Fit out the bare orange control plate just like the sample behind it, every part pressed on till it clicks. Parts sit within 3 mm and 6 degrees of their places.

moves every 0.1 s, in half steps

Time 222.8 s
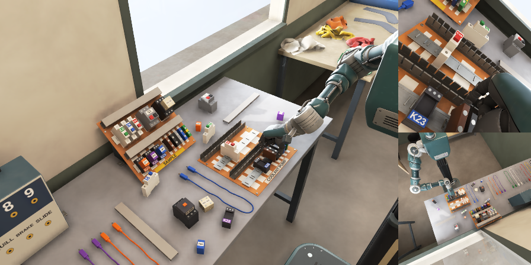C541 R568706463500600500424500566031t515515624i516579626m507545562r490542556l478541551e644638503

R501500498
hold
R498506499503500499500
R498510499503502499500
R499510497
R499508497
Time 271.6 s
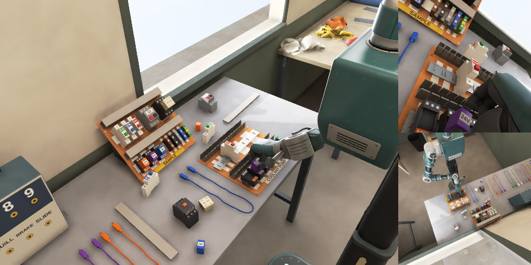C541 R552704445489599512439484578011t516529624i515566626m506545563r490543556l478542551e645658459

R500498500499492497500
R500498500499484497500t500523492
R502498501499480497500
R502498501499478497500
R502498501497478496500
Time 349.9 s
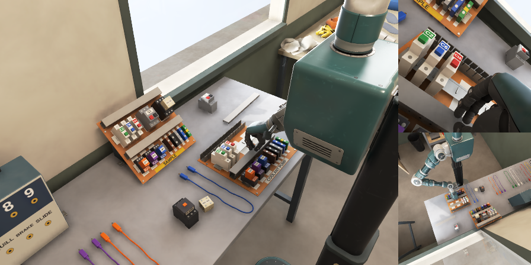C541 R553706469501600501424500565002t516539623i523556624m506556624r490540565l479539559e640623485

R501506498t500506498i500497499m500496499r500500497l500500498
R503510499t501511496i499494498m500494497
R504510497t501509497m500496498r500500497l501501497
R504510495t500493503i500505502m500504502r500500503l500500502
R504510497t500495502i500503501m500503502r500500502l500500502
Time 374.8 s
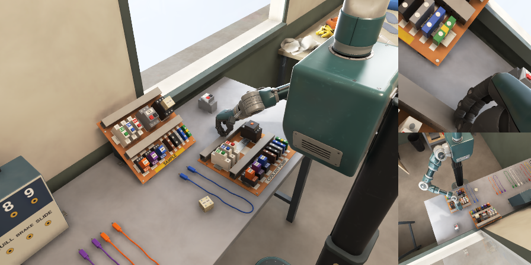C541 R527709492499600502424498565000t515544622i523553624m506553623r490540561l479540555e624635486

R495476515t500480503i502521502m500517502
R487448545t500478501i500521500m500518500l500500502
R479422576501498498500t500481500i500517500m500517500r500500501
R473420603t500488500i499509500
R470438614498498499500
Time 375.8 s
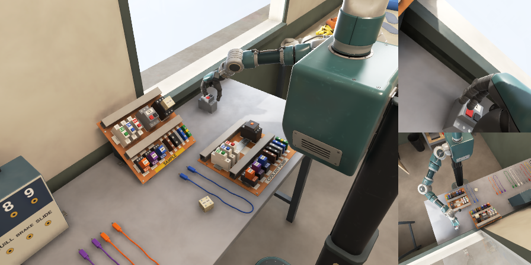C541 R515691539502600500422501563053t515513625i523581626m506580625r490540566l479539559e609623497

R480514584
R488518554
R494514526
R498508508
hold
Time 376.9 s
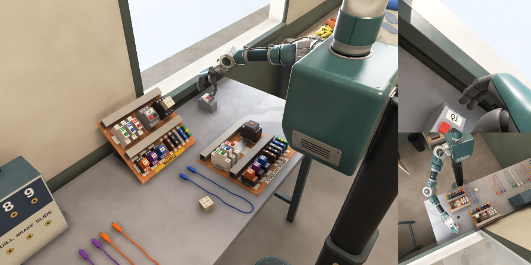C541 R511696553501600500422501563053t515513625i523581626m506581625r490540566l479539559e598624497

R500518496
R502530496502498501500
R502534496
R501530498
R500520496
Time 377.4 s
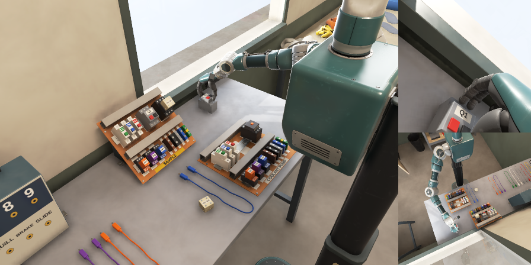C541 R511703553501600500422500562053t515513625i523581626m506581625r490540566l479539559e595627495

R502510496
hold
hold
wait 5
Rt500505500i500496500m500495500
R502500496i500495500
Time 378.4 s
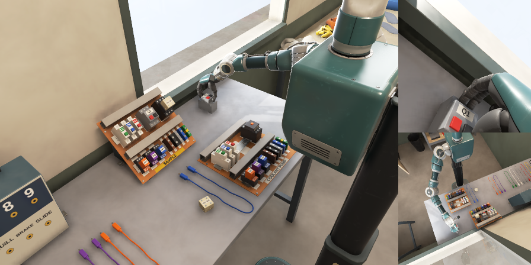C541 R512704553501600501422500562049t515515625i523579626m506578626r490540566l479539559e595627494

Rt500505500i500495500m500495500
Rt500505500i500494500m500495500
Rt500504500i500494500m500499500
Rt500501500i500499500
Rt501510498i500496499m500496498r500500499l500500499
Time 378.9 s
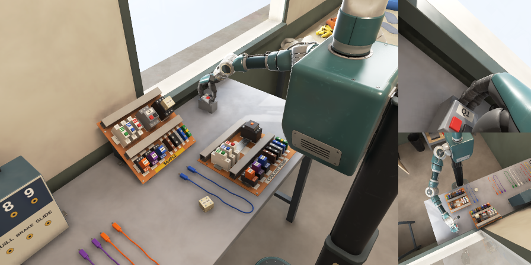C541 R512704553501600501422500562042t515517625i524575626m506575626r490540566l479539559e595627494

R501496494t502519496i499492498m500491497r500500497l501500497
R504484486t502524494i499488497m500489496
R509468476t502522495m500489497r500500497
R521438450500502500500t501523494i499487497m499488497r500500497l501500497
R532416424
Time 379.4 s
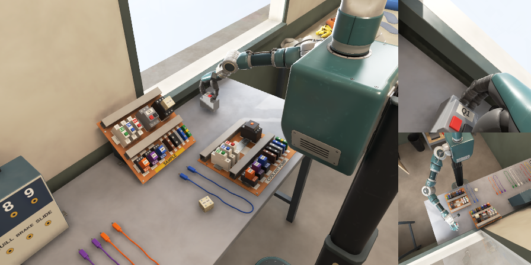C541 R515696547501600501422500563039t515519624i524574625m506574625r490540562l479539555e603625496

R540400402r500500497e597456511
R545396386t502523494i499488498m500488497r500500497l500500498e594450507
R549394379e585448503
R549402379498502499500e574450498
R550434380r500501498l500501499
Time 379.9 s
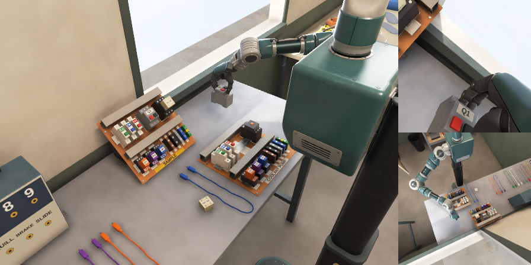C541 R527671518501600502423499564039t515520624i524574626m507574625r491540559l479539553e626613497

R550474380
R550526380
R550568382498502499500r499501499l500501499
R544596393
R536600411
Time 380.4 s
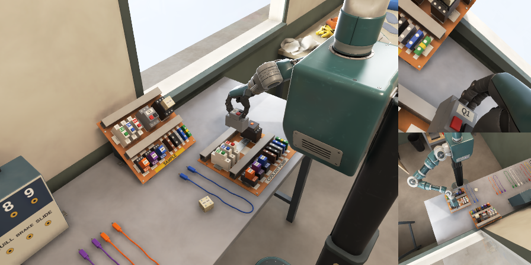C541 R539684490501600501424500565039t515519624i524574626m507574625r490541557l478541551e636615492

R523592438r500502499l500501499
R515580465e498532486
R505554485
R501528494
R501508498
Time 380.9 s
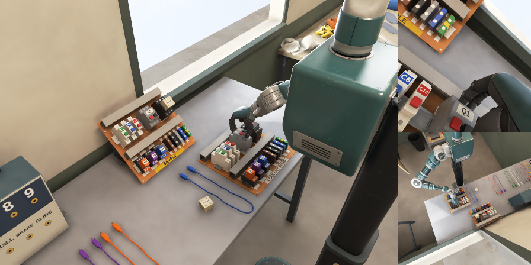C541 R542699483501600501424500565039t515519624i524574626m507574625r490543556l478542551e636623488

R501500498
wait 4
R499498497
hold
hold
Rt503525494i498486497m499487496
R501500498502502501500t504533490i498483496m499483495
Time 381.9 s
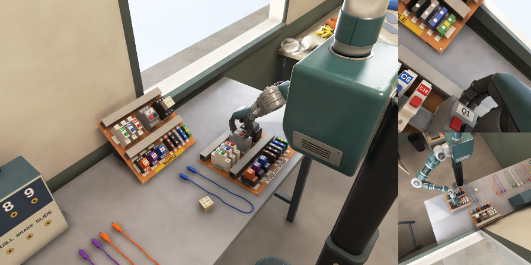C541 R542700483501600501424500565039t515519624i524574626m506574625r490543556l478542551e636623488

R501502498504502500500t504534489i498482495m499483494
R501504498t503535488i498481495m500482494
R501506498
R501510498500502500500
R502510496
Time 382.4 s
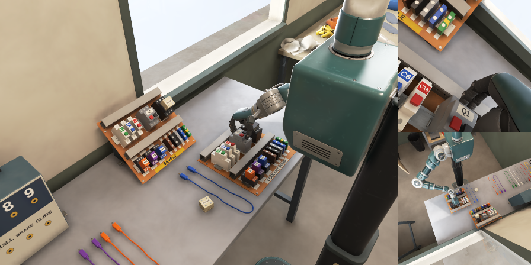C541 R542701484501600502425499566038t516520624i523573625m507573625r490543556l478542551e636625487

R504512497
R504516497
R505518498
R506522496
R508526497
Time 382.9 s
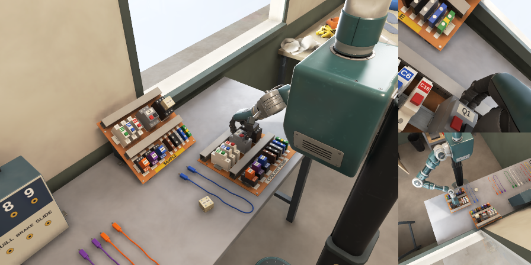C541 R542702484500600503425498566038t515519624i523573625m507573625r490543556l478542551e636625487

R509528495
R509532495
R508532497
R511536496
R511540496
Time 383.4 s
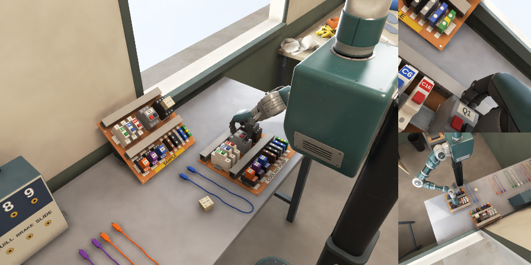C541 R542703483499600503425497566038t515520624i523573625m507573625r490543556l478542551e636626487

R511544496
R497500501500500500500
hold
hold
hold
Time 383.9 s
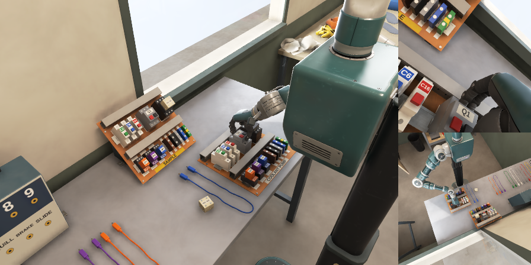C541 R542703484499600503425497566038t516518624i523572625m507572625r490543556l478542551e636626487

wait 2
R500502500t502530492i499487497m499487496
Rt501512498i500495499m500495499
Rt500499500i500501500m500501500
Rt500499500
R501500498t500499500i500502500m500502500
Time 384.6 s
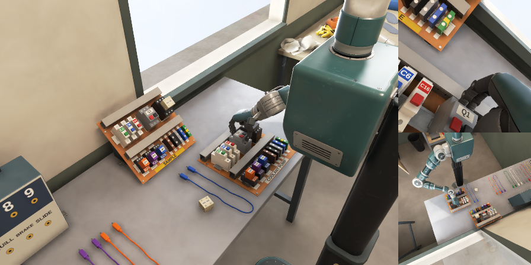C541 R542703484499600503425497566043t515515624i524574625m507573625r490543556l478542551e636626487

R501496498t500499500i500502500m500502500
R501484498t500497500i500505500m500505500r500500501l500500501
R500470496i500504500r500498504l500499504
R494452484500494500500t500499500r500499503l501497504
R484442468500486500500t500501500r500498506l500499504
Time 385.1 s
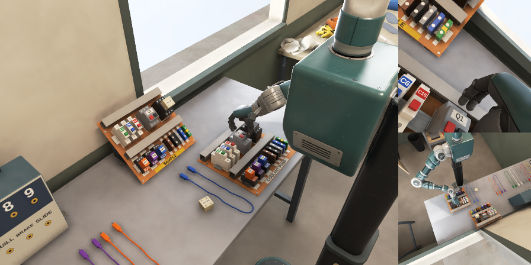C541 R541696482499600503423497564050t515513624i524578625m507579625r490541559l478540554e637623488

R468456441500470500500
R455480412499454497500r500500504l500500502
R445496392499446497500r500500502l501500502e451530505
R440500383498442499500m499500500r500500502
R441500381498440499500t500501500r500500502l500500502
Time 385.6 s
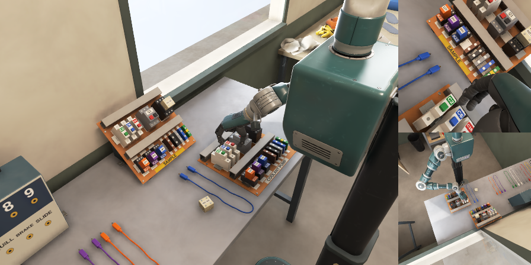C541 R528692458499600502403499525049t515514624i524578625m506579625r490541565l479540557e627629489

R441500381498440499500r500500502
R440500383500440500500
R440504383500440500500l501500501e402528497
R442524384499442497500e393526491
R443548387499444497500l501499501e392528480
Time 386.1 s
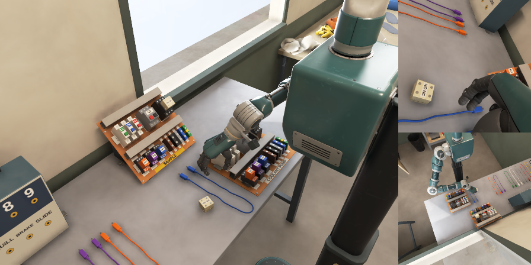C541 R513695428501600501404501472049t516515624i524578625m506579625r490541566l479540559e602638487

R451566399498450499500e405528471
R460568417500458500500
R476552449500474500500
R489530472499488502500
R498512490499496502500
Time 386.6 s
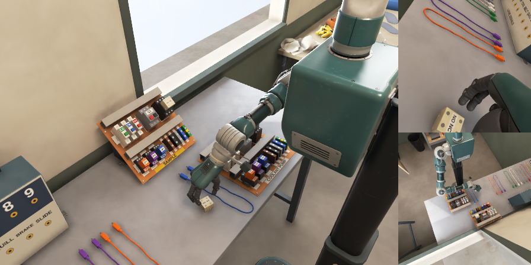C541 R505708413500600501415501447048t516515624i524578625m506579625r490540566l479539560e584643481

hold
hold
R499500497
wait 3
R501502498
hold
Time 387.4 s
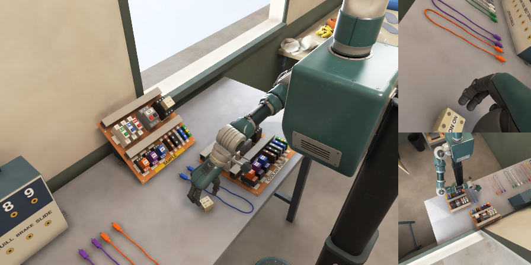C541 R505708413500600501415501447048t516515624i524578625m506579625r490540566l479539560e584644480

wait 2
R502502496t500503500i500499500m500499500
R502508496t500508500i500496500m500496500r500500498l500500499
R500516496t500503500i500499500m500499500r500500499l500501500
R500522496t499499500r500499500l500501500
R500522496r500500501l500500501
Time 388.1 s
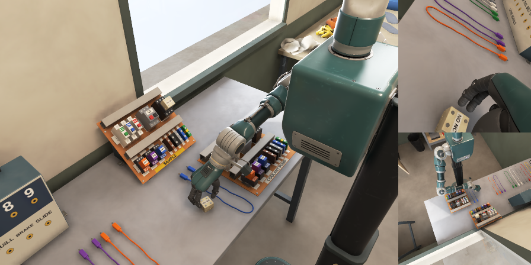C541 R505711412500600501415501447043t515519624i524577625m506577625r490540565l479540559e585645479

R501520498
R501514498
R501508498
hold
hold
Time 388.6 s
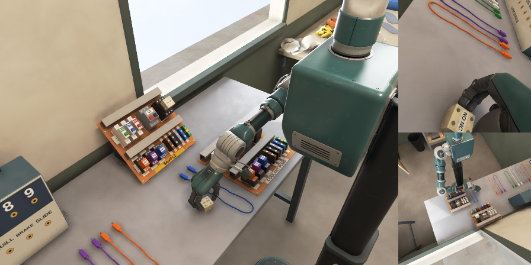C541 R505714412500600501415501447045t515517624i524577625m506577625r490540566l479539560e585646478

R499500497501500498500
hold
hold
R501500498t500503500i500498500m500497500
Rt500505500i500495500m500495500
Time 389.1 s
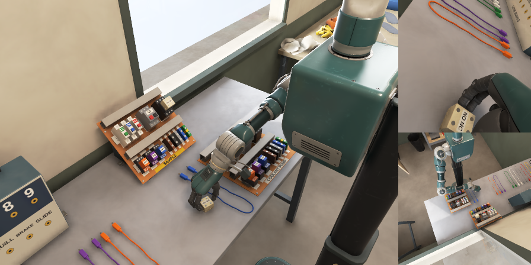C541 R505715412501600501415501447043t515518624i524576625m506576625r490540566l479539560e584646478

hold
Rt500504500i500495500m500495500
Rt500503500i500496500m500495500
Rt500499500i500495500m500495500
Rt500504500i500499500m500499500l500500499
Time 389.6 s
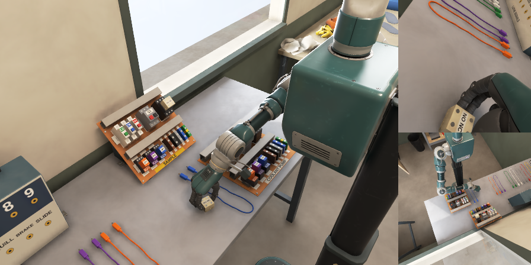C541 R505714412501600501415501447035t515519624i524570625m506570626r490540566l479539560e585646478

R501500498t501513498i499496499m500496498r500500497l500500498
R505488504t502521495i499494498m500494497l501500497
R510472516500498500500t502520495i499492498m500492497r500500497
R526444543500494500500t501520495i499489498m500489497r500500497l501501497
R542418571500492500500r500500497
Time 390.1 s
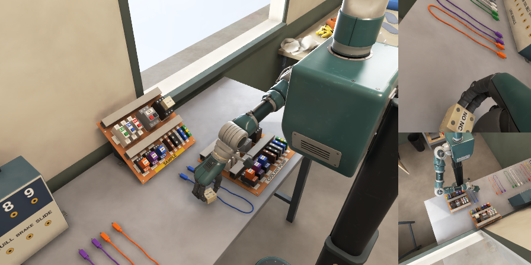C541 R509706419501600501417501445032t515523624i524571625m506571625r490540562l479540556e587641483

R554404592500490500500r500500497l500500498e561398582
R560404602500490500500r500500497l500500498e572386576
R561418604500490500500
R562440603499490497500r500501497l500501498
R562466603499488497500
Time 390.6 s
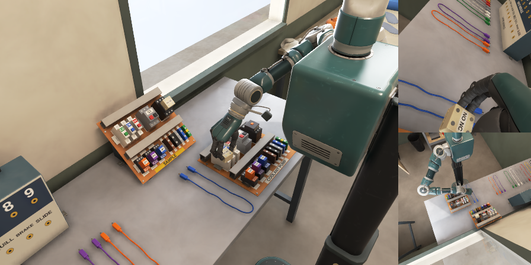C541 R525686446500600501422501438032t515523624i524571626m506571625r491541558l479540553e607615500

R563488605500488500500
R562498607500490500500r499501499l500501498
R563500605500490500500
R561500604501488498500
R561502604501488498500r500501499
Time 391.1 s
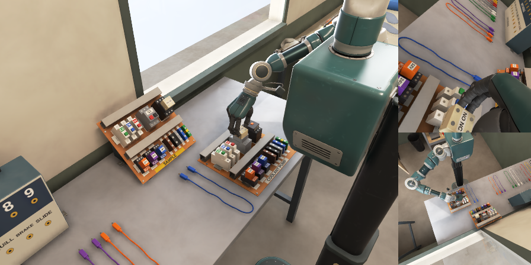C541 R541686474501600501428501430032t515523624i524571626m506571625r490542557l478541551e627602500

R559504604500488500500
R559508599500488500500
R551524584500490500500
R540536565500492500500e497502501
R525534541e492504503
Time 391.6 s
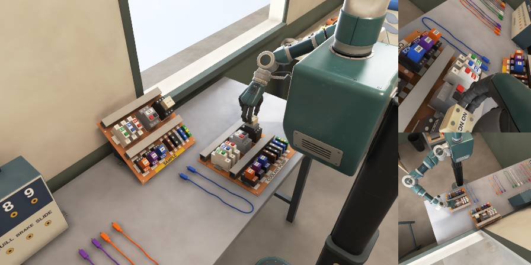C541 R554691497500600499434500425032t515523624i524571626m506571625r490542556l478542551e634601497

R512518521503498499500
R505508503
hold
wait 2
Rt503524493i499487497m499487496
R497500496499498502500t504538485i498480494m499481492r500500501l500500501
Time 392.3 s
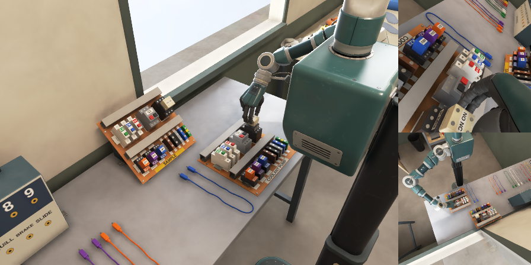C541 R555693498501600500435501424032t515523624i524570626m506570625r490542556l478542551e633601498

R497502496498498504500t505543481i497477492m499478490r500501500
R497506496498498504500t505544480i497476492m499477490
R499510497499500502500
R499510497t505544480l500500499
R500512496
